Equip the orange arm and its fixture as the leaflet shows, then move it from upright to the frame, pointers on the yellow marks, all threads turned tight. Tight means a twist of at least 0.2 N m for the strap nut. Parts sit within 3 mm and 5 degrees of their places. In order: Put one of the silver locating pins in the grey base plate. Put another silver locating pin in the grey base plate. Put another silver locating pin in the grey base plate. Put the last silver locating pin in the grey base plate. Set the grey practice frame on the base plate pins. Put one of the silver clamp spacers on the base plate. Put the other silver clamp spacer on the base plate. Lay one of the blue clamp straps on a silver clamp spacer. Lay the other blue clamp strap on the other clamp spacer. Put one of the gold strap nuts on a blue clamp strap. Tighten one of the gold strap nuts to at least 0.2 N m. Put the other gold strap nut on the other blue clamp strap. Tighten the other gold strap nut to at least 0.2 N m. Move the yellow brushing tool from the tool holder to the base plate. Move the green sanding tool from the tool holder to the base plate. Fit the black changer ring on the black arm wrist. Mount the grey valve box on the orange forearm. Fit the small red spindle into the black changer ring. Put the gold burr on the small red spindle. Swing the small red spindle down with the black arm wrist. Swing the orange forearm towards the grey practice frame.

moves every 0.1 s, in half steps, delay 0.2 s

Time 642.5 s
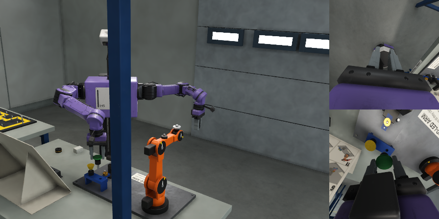C518 R423688607500600501599500517046e365624666 L558681715499600500451500413026e535635796

R499532497
hold
hold
hold
hold
hold
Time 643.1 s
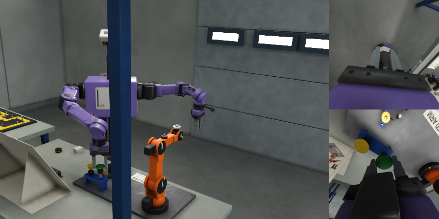C518 R424696606500600500598500521046e367629666 L558681715499600500451500413026e535635796

hold
R498502499
R499504497499500502500
R499508497
R500510500
R500512500
R499514502
R498514499
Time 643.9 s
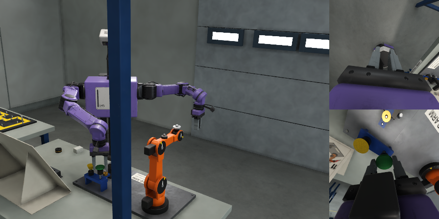C518 R424698606500600500598500521046e368630667 L558681715499600500451500413026e535635796

R498514499
R500512500
R500512500
R500512500
R500512500
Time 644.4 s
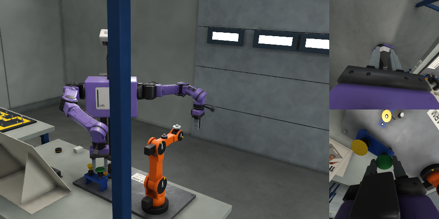C518 R424701606500600500598500521046e369632667 L558681715499600500451500413026e535635796

R500514500
R500514500
R500514500
hold
R498504499
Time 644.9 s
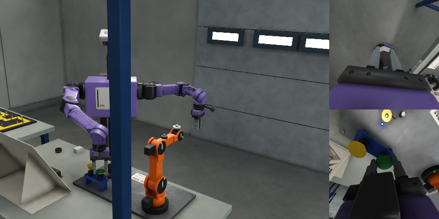C518 R424704606500600500598500521046e370633667 L558681715499600500451500413026e535635796

hold
hold
R498502499500500500516
hold
hold
hold
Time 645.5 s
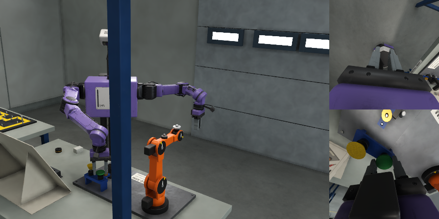C518 R424705606500600500598500521063e369634667 L558681715499600500451500413026e535635796

R499492502
R497466503
R489436506
R472412516500502500500e443450492
R452402528500506500500
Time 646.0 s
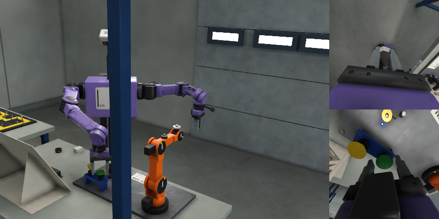C518 R424702606500600500598500521062e367630666 L558681715499600500451500413026e535635796

R434402540500508500500
R421408545502510501500
R414416551502512501500
R412422552502512501500
R411426554502512501500e398452538
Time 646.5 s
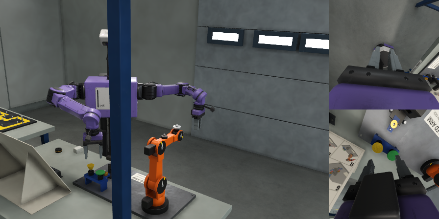C518 R411681613500600499599500516062e345616668 L558681715499600500451500413026e535635795

R408428555504512500500e402462544
R406432556504512502500e404468549
R404434556504512502500e408472555
R403436557502512501500
R401438557502512501500
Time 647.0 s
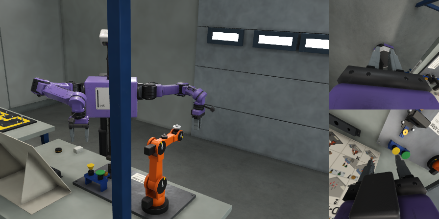C518 R391665625500600499600500507062e323607678 L558681715499600500451500413026e535635795

R400440559502512501500
R400442559504512502500
R400444560504512502500
R398446560502512501500
R398450560502512501500
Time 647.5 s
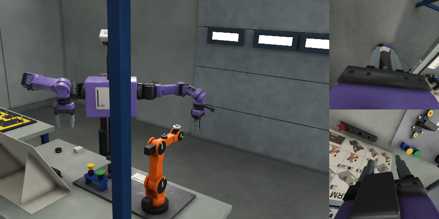C518 R369651638500600499600500497062e304604694 L558681715499600500451500413026e535635795

R397452562502512501500
R395456561504512502500
R395460561504512502500
R395468561504512502500
R403480557501510503500
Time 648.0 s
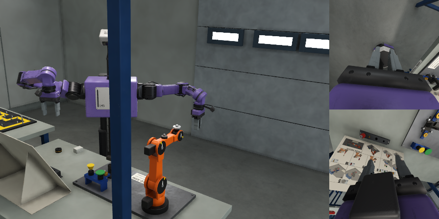C518 R346640651501600499599499488062e290610713 L558681715499600500451500413026e535635795

R423500544501508503500
R449514529501506503500
R475516514
hold
hold
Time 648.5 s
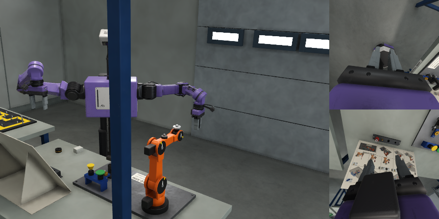C518 R328638662500600499598500481062e285622723 L558681715499600500451499413026e535635796

hold
hold
R498498499 L500498500
R498488499e501490498 L500488500e500488500
R500472500e501476498 L500472500e500472500
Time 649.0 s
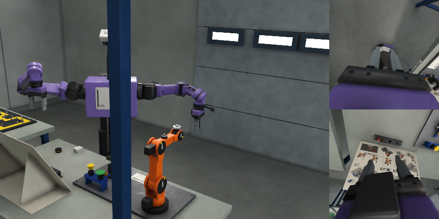C518 R328639662499600500598501481062e285622723 L558681715499600500451500413026e535635796

R500454500e501460498 L500452500e500458500
R499446502e501450498 L500444500e501452498
R499444502e501446498 L500444500e501450498
R500446500e500446500 L500448500e500448500
R500448500e500448500 L500448500e500448500
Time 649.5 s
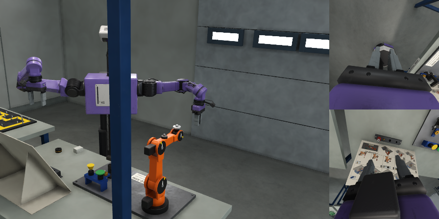C518 R328629662499600500598501481062e285614722 L558671715499600500451499413026e536627795

R500452500e500452500 L500452500e500450500
R500464500e499460502 L500464500e499456502
R500482500e499476502 Le499472502
R500494500 L500494500
hold
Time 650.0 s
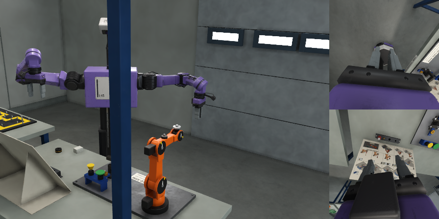C518 R328620662499600500598501481062e285605722 L558662715499600500451500413026e536618795

L500498500
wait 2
B500500501
B500500505
B500500513
B500500524
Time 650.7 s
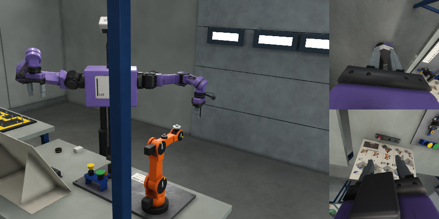C518 R328620662499600500598501481062e285604722 L558662716499600500452500412026e535616796

L501500503 B500500533
R503500499 B500500542
B500500550
B500500558
L502500501 B500500564
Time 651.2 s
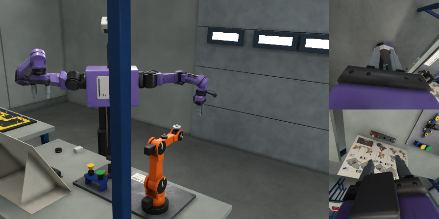C518 R339620653499600500600500491062e289604711 L562662731499600500461500408026e532616806

R502498501 B499500571
L501500503 B499500576
R502498501 B499500581
B499500584
B499500586
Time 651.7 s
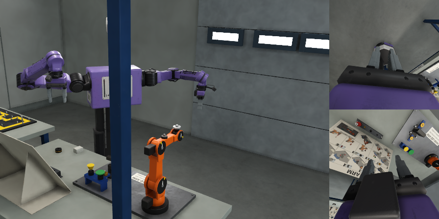C518 R372620636500600500598501518062e309603677 L565662772499600500487500401026e514616838

B499500588
R500500500 B499500588
B499500587
B499501585
B499501582
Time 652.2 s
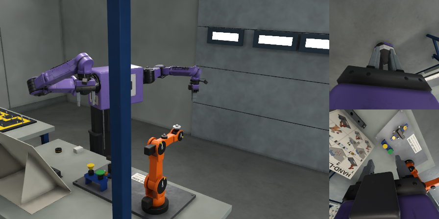C518 R412620629500600500588501547062e340603649 L555662817500600499518499402026e486616864

B499501578
B499501573
B499501567
B499501560
R498500499 B499501553
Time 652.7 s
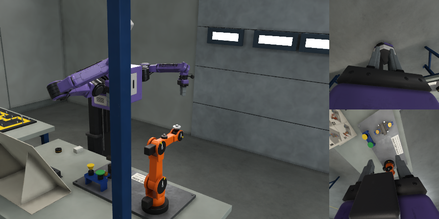C518 R445620632500600499574501568062e367603635 L537662850500600499542499409026e462616878

L501500498 B499501545
B499501536
R498500499 B499501527
B499501517
R496500498 L502498496 B500501508
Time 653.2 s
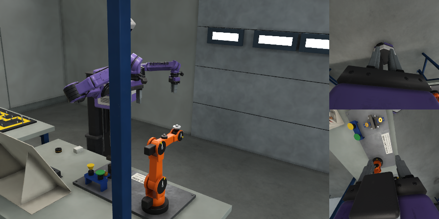C518 R466620639500600499561501579062e393603628 L520662869500600499557499418026e438616884

B504501502
B512501499
B522501497
B532501492
B541500488
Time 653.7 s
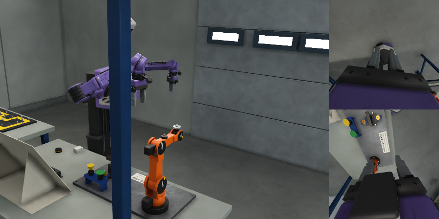C518 R471619640500600499558500581062e398604627 L519662871500600499559499419026e437616885

L505502498 B549500487
B556499489
B563499490
B568498491
B571498492
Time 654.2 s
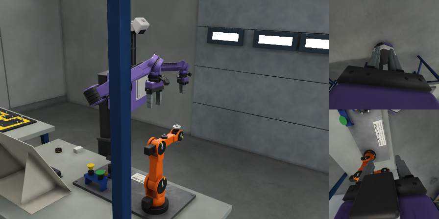C518 R497620631500600499559500581062e424604618 L546662862500600499559499419026e464616875

B573498493
B575498496
B574498497
B572498498
B569498499
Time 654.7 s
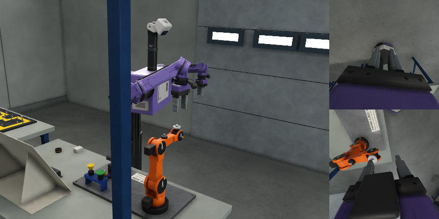C518 R531620618500600499560501580062e457604606 L583662848500600499558500418026e500616863

B565498501
B558498502
B551499503
B543499503
B535499503
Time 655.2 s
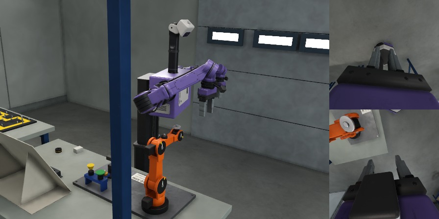C518 R560620606500600499561501580062e486604595 L614662836500600499557500418026e531616852

B525499501
B515499502
hold
B501499495
B500499486
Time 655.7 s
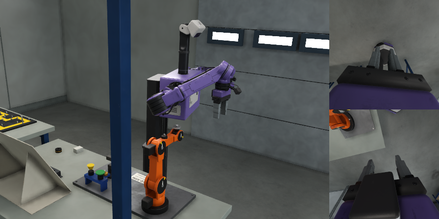C518 R572620603500600499560501580062e497604591 L624662833499600500557500418026e541616848

B500499476
R502502496 L503500497 B500499468
L504500495 B500499460
B500499453
B499499447
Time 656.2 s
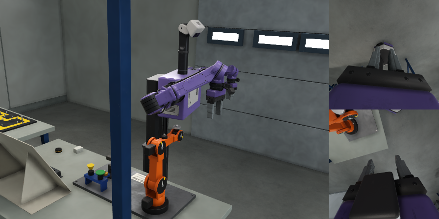C518 R561620599500600499567501575062e486604593 L632662824500600499550500414026e551616846

B499499440
R498500499 L500500500 B500499434
R498500499 B500499428
B500499424
L501500498 B500499420
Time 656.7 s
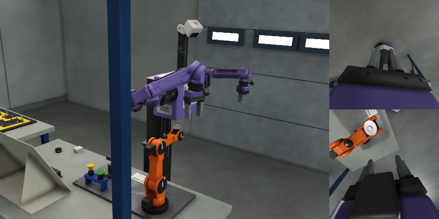C518 R532620593500600499581501559062e459604603 L651662797500600499531499405026e577616836

B500499416
B499499414
B499499412
B499499411
B499498411
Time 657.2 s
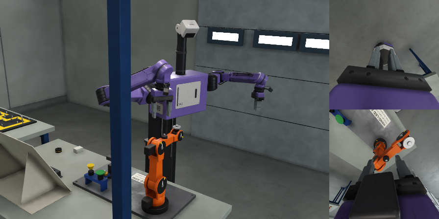C518 R493620595500600500595500532062e426604626 L666662755499600500501500400026e607616814

R498500499 B499498412
B499498413
B499498415
B499498419
B499498423
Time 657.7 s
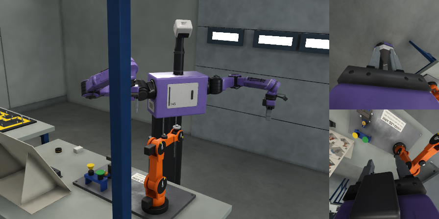C518 R458620607500600500600500505062e404604652 L669662713499600500474500404026e626616789

R502500501 B499498428
B499498433
B499498440
B499498446
B499498453
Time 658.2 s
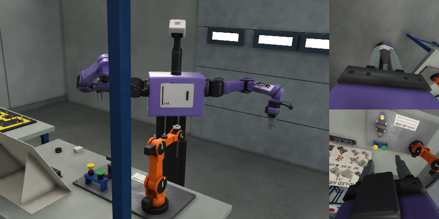C518 R428620628500600500597500477062e387604690 L660662672499600500448500415026e641616753

R501500498 L501500503 B499498461
B499498469
B499498477
B498498486
R503500499 L502500501 B498498494
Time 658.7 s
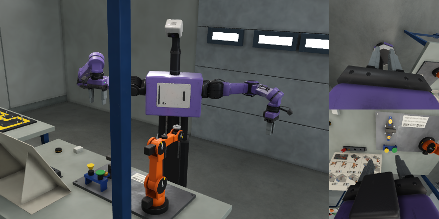C518 R416620641500600500593500464062e384604708 L652662653499600500437500422026e644616736

hold
hold
hold
hold
R473508493501506498500 B500500500
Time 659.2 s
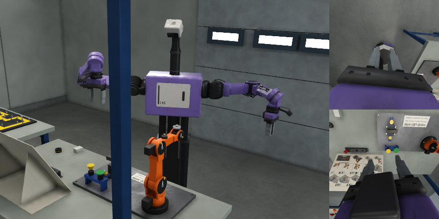C518 R415620642499600500593501463062e384604709 L651662652499600500436500423026e644616735

R446514484501512498500
R410526476503520497500
R388534473503524497500
R375540477505528498500
R372544480504530500500
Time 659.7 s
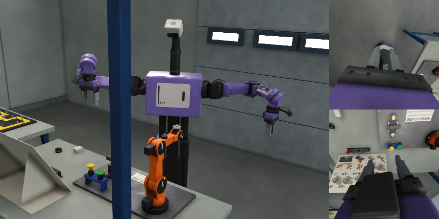C518 R405623639501600501590500456062e384606710 L651662652499600500436500423026e644616735

R373546483504530500500
R373550487503530499500
R373552493503530499500
R374554500503530499500
R377558506503530499500
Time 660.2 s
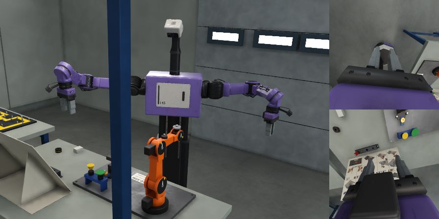C518 R373634635505600505576500435062e384608710 L651662652499600500436499423026e644616735

R380562513503530499500
R383566521503530499500
R386568529501530498500
R393572540501530498500
R398576549501530498500
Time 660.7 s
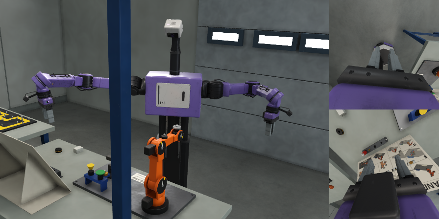C518 R349647637508599506560500420062e384607707 L651662652499600500436499423026e644616735

R408580562503530499500
R419582571501530498500
R432582580501530498500
R442584589502530496500
R456584597502530496500
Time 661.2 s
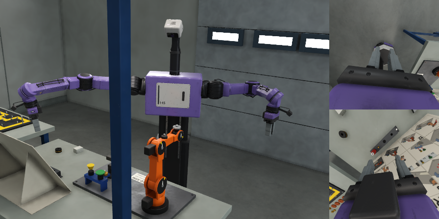C518 R327666652513599505538500407062e384608703 L651662652499600500436500423026e644616735

R466582603502530496500
R480580606502530496500
R490578608502530496500
R502578611500530496500e504546584
R509576610500530496500
